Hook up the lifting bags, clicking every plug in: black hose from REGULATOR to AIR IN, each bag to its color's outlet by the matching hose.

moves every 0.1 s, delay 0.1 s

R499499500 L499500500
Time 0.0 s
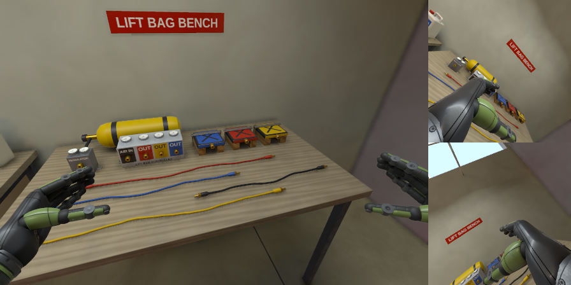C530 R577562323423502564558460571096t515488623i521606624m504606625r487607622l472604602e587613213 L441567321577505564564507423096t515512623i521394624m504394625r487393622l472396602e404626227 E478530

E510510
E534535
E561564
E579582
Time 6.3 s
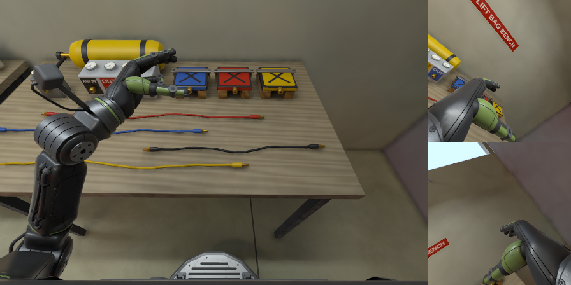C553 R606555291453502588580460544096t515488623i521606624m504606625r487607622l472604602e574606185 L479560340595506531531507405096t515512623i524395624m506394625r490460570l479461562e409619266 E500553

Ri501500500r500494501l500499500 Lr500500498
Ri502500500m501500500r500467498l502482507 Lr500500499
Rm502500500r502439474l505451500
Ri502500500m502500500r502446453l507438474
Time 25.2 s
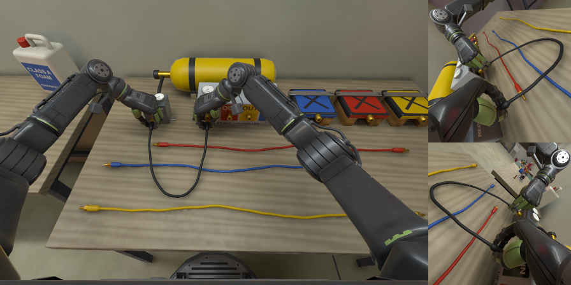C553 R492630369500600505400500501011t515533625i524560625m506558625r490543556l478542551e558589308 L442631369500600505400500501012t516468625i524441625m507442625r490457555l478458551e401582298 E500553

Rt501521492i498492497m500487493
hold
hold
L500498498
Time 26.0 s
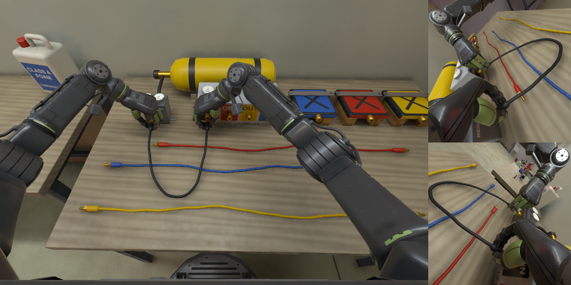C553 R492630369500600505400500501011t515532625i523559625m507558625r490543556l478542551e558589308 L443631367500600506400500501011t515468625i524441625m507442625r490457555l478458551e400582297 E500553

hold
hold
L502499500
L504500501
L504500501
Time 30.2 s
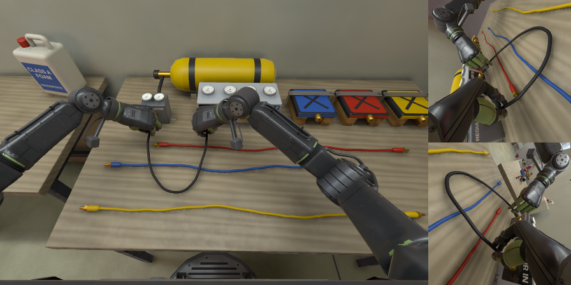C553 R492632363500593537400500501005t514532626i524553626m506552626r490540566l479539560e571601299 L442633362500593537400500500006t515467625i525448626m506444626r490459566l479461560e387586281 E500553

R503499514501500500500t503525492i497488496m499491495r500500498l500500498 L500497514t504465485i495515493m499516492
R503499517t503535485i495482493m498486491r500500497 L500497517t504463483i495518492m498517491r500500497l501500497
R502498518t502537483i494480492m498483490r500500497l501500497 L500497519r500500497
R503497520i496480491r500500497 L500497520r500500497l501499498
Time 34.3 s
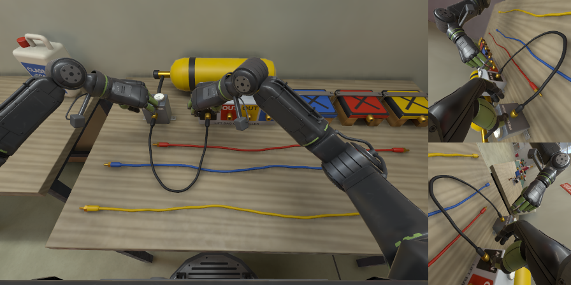C553 R493611366500589545400500500032t515524624i524570625m506570625r490540566l478539559e572593304 L442611366500589545400500501032t515477624i524429625m506430625r490460566l478461560e385580283 E500553

L501499499 B495493500
B487483500
B477472500
B469462500
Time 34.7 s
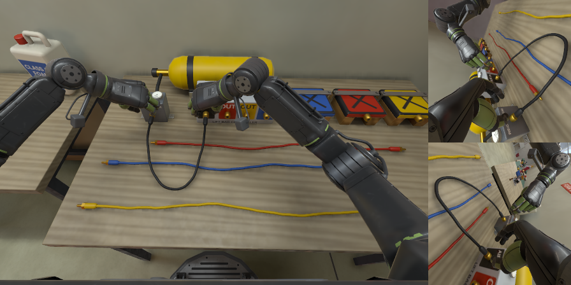C554 R494612365501589545400500500032t515524624i524570625m506570625r490540566l478539559e573593303 L443612365501590545400500501032t515477624i524429625m506430625r490460566l478461560e385580282 E500553

B464456499
B463455499
B466458500
B471464500
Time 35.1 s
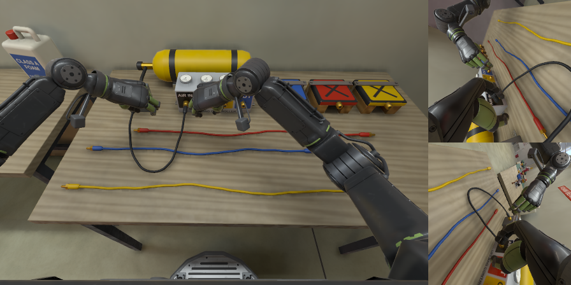C553 R493611366500589546400499500032t515524624i524570625m506570625r490540566l478539559e569593306 L442611366500589545400499501032t515477624i524429625m506430625r490460566l478461560e381580286 E500553

B478473500
B487484500
hold
hold
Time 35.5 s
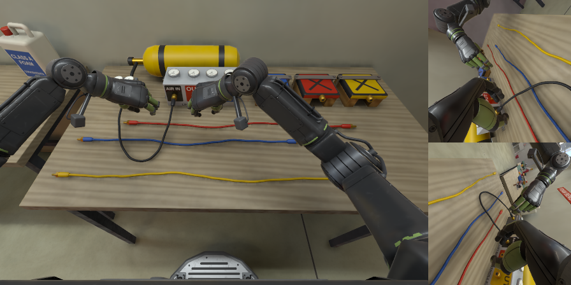C553 R492611367500589545400499500032t515524624i524570625m506570625r490540566l478539559e570593306 L441611367500589545400499501032t515477624i524429625m506430625r490460566l478461560e383580285 E500553

hold
hold
hold
hold
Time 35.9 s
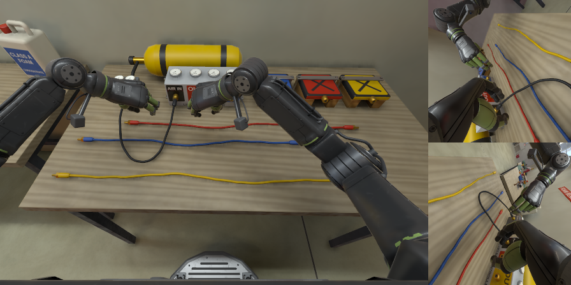C553 R493611366500589545400500500032t515524624i524570625m506570625r490540566l478539559e573593303 L442612366500589545400500501032t515477624i524429625m506430625r490460566l478461560e386580282 E500553

hold
hold
hold
hold
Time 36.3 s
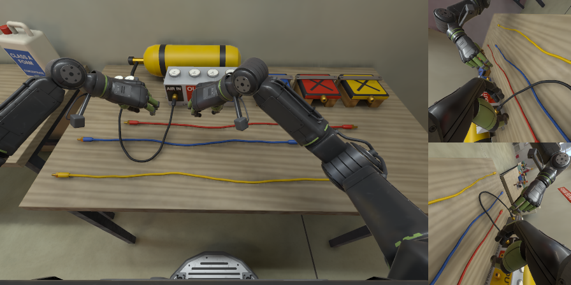C553 R493611366500589545400500500032t515524624i524570625m506570625r490540566l478539559e572593304 L442611366500589545400500501032t515477624i524429625m506430625r490460566l478461560e385580283 E500553

R507498498500508500500 L497498498500492500500
R514497497500516500500 L492498497500484500500
R521498497501518501500 L486498497501481500500
R525499497501519500500 L482499498501480500500
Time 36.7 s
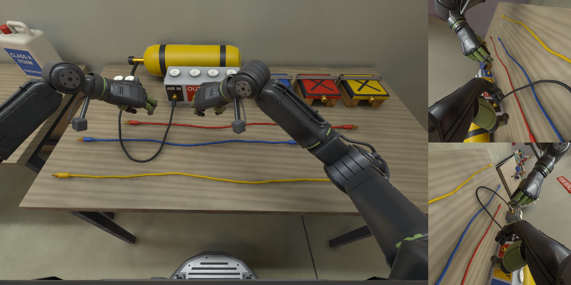C553 R497611366507589545401500515032t515524624i524570625m506570625r490540566l478539559e574594303 L439611365493589544401500485032t515477624i524429625m506430625r490460566l478461560e383579281 E500553

R529501497500519500500 L479501498500480500500
R533501497500519500500 L476502498500481500500
R537502497500519500500 L473502497500481500500
R540503496500518500500 L471503496500481500500
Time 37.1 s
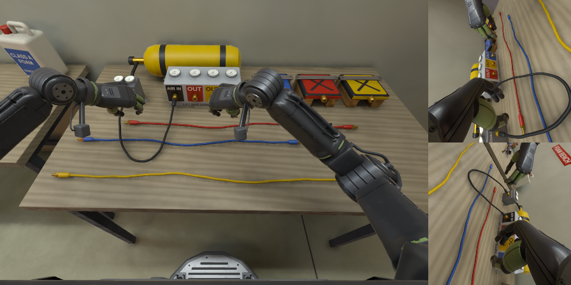C553 R510612365519589541409500542032t515524624i524570625m506570625r490540566l478539559e580597299 L428612365481589541409500457032t515477624i524429625m506430625r490460566l478461560e378578275 E500553

R542504496500518500500 L469504497500481500500
R543504496500519500500 L468505497500481500500
R543505497500519500500 L467505497501480500500
R543506497500518500500 L467506497501480500500
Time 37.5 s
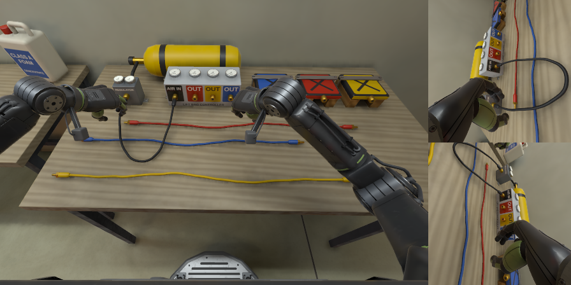C553 R529614363529589534425499566032t515524624i524570625m506570625r490540566l478539559e588599292 L414615364470589533425500433032t515477624i524429625m506430625r490460566l478461560e375576268 E500553

R543507497500518500500 L468507497500481500500
R542507497500519500500 L469507497500481501500
R540508497500519499500 L470507498500481501500
R537509497500518499500 L472508498500481500500
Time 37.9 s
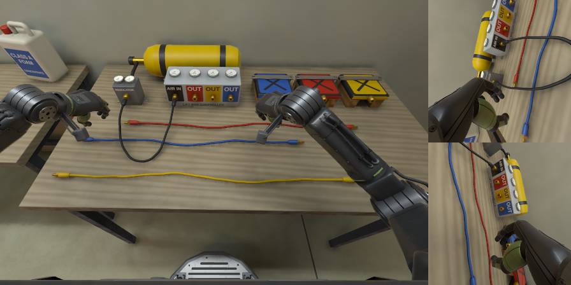C553 R547617362537589525446499584032t515524624i524570625m506570625r490540566l478539559e596601286 L399618362461589524448500415032t515477624i524429625m506430625r490460566l478461560e372575264 E500553

R534509498500519500500 L475508498500480500500
R531508498500519500500 L478509498500480500500
R526509499500518500500 L482509499500481500500
R521509499500518500500 L485509499500481500500
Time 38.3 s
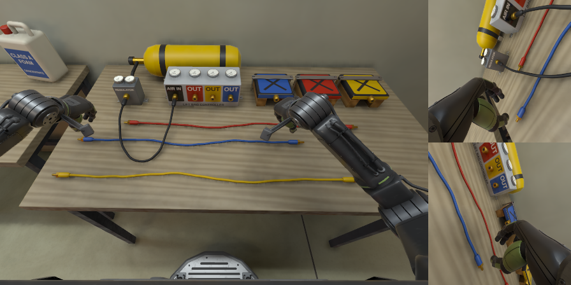C553 R561621361543589513471500596032t515524624i524570625m506570625r490540566l478539559e599602281 L388622362456589511475500403032t515477624i524429625m506430625r490460566l478461560e373577263 E500553

R514510499500519499500 L489509499500481501500
R509509500500518499500 L494508500500482501500e509510512
R504505500500510500500 L498504500500489500500e506505509
R502501499500503500500
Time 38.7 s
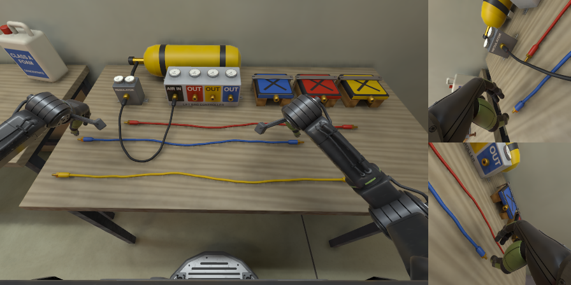C553 R567626361545589501497500600032t515524624i524570625m506570625r490540566l478539559e595604281 L384627361455589499501500400032t515477624i524429625m506430625r490460566l478461560e376581267 E500553

hold
hold
L501499499
hold
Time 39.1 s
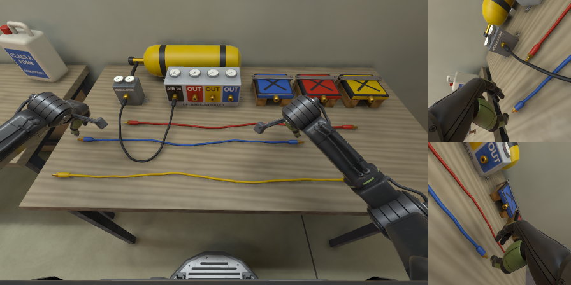C553 R567626360545589501498500600032t515524624i524570625m506570625r490540566l478539559e595605282 L384627361455589499502500400032t515477624i524429625m506430625r490460566l478461560e376582268 E500553

hold
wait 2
L500499499
hold
hold
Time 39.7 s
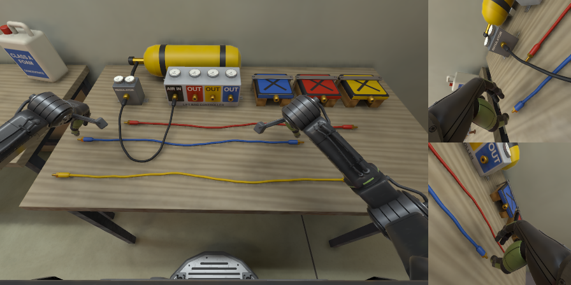C553 R567626360545589501497500600032t515524624i524570625m506570625r490540566l478539559e595605282 L384627361455589499502500400032t515477624i524429625m506430625r490460566l478461560e376582267 E500553

hold
R505507499501501508500 L498506499500501493500
R509515499501502516500 L496514500500502485500
R511519498500503518500 L494518499500502482500
R510519498500503518500 L494518499500502481500
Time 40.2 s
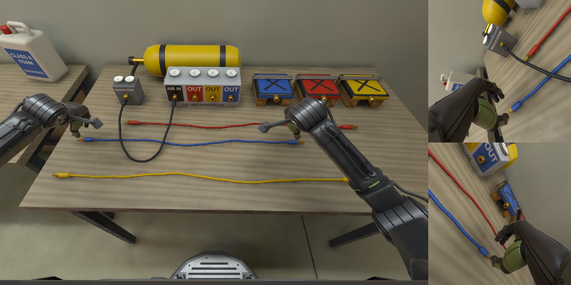C553 R568630360535594501499500600032t515524624i524570625m506570625r490540566l478539559e597606278 L383631361465594499501499400032t515477624i524429625m506430625r490460566l478461560e376581266 E500553

R508520499500502519500 L495519500500502481500
R507521499500502518500 L496519500500502483500
R505519499500502511500 L498518499501501489500
R502515499 L500514499
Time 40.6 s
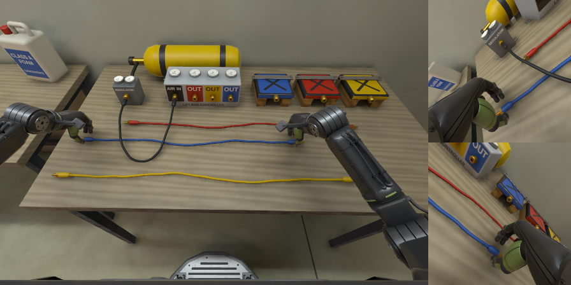C553 R571639360508600500503500600032t515524624i524570625m506570625r490540566l478539559e600608270 L381639362491600499498499400032t515477624i524429625m506430625r490460566l478461560e375582264 E500553

R500508499 L501507499
L501502499
hold
Rt501499500 Lt500498500i499502500m500501500
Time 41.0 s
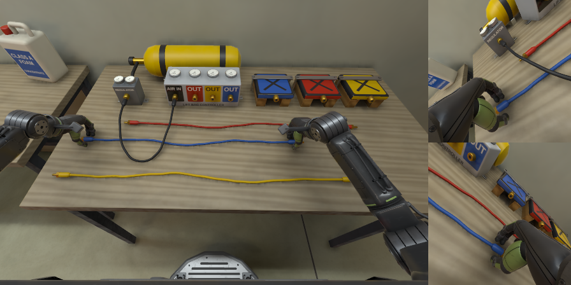C553 R571642361505600500504500600031t515524624i524570625m506570625r490540566l478539559e600610269 L381643362495600501498501400033t515477624i524429625m506430625r490460566l478461560e375584264 E500553

Rt501504500i500496500m500495500 Lt501493499i499504499m500504499r500500498l501499498
R501501499 L501501499t501486497i499507498m500507498r500500497l501500497
R502500498i500496500m500495500 L501499499t502480495i499509498m500509497l501500497
R502500498t500504500i500495500m500494500 L501498500500501500500t502484496i499507499r500500497l501500497
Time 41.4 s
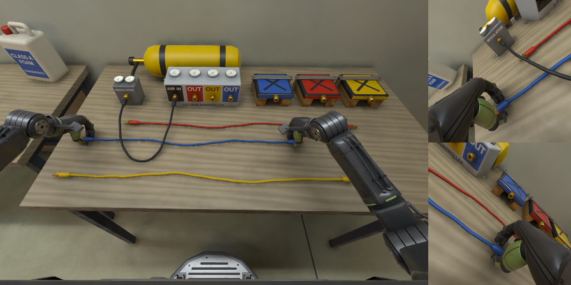C553 R571642361505600500504500600025t515527624i524568625m506566626r490540566l478539559e600610269 L381643362495600500498500400019t515469622i523435624m506435624r490460563l479461558e376584264 E500553

Rt500504500i500495500 Lt501490497i500506499m500506498r500500497
Ri500495500m500494500 L500498498i500506499l500500498
Rt500504500i500494500m500494500 L501498498500500501500t501489497i500507498m499507498r500500497l500500498
Rt500499500i500494500m500499500 Ll500500498
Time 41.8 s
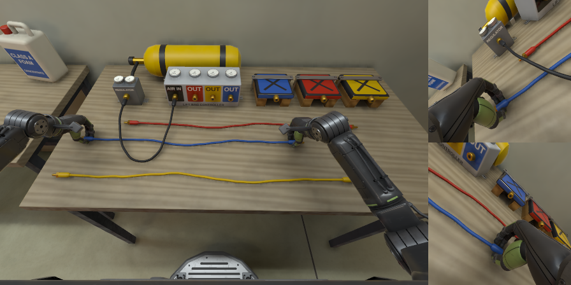C553 R571642360505600500504500600016t515530624i524563626m506560626r490540566l478539559e600609268 L381643362495600500497500400012t516465622i523437624m507437623r490460560l479461555e375583263 E500553

Ri500494500m500500499 Lt501488496i499508498m499507498r500499497l500499498
Ri500493500 Lt501487496l500499498
Rt500502499i499498499m500498499 Lm500507498
Rt500511498i499496498m500495499r500500499l501500499
